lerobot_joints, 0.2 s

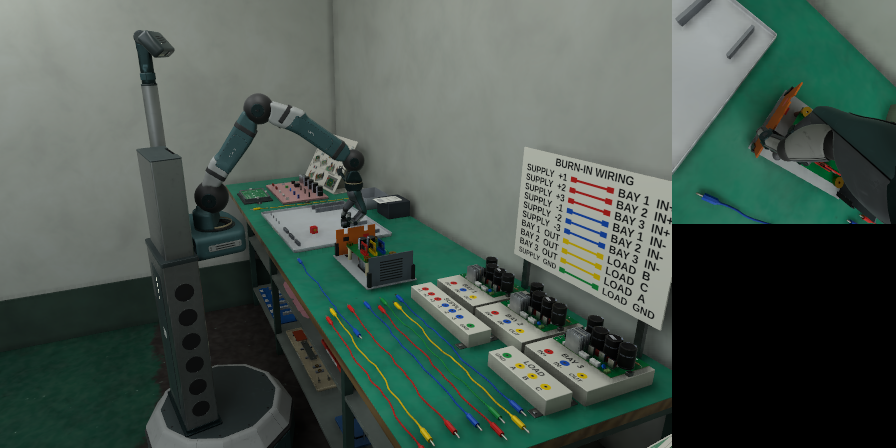R joints 26 26 101 53 -8, 470 -193 935, -57 19 -80, 76 -25 -60, 0, tips 58 53 112, 20 44 118, 5 35 74. Torso joints 581. Base. Camera -385 -1646 1527, 46 82 -33, 87 -50 -3
{"j1.pos": 26.5, "j2.pos": 26.1, "j3.pos": 100.8, "j4.pos": 53.1, "j5.pos": -8.2, "grip.pos": 0, "thumb_x.pos": 57.8, "thumb_y.pos": 52.8, "thumb_z.pos": 111.6, "index_x.pos": 20.3, "index_y.pos": 44.1, "index_z.pos": 118.4, "middle_x.pos": 5.5, "middle_y.pos": 35.4, "middle_z.pos": 74.3, "t1.pos": 581.2, "forward.pos": 0.0, "left.pos": 0.0, "turn_left.pos": 0.0}

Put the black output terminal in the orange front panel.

{"j1.pos": 26.4, "j2.pos": 26.3, "j3.pos": 101.0, "j4.pos": 52.8, "j5.pos": -7.7, "grip.pos": 0, "thumb_x.pos": 50.9, "thumb_y.pos": 54.7, "thumb_z.pos": 113.6, "index_x.pos": 20.4, "index_y.pos": 41.9, "index_z.pos": 117.0, "middle_x.pos": 5.5, "middle_y.pos": 35.4, "middle_z.pos": 74.3, "t1.pos": 581.2, "forward.pos": 0.0, "left.pos": 0.0, "turn_left.pos": 0.0}
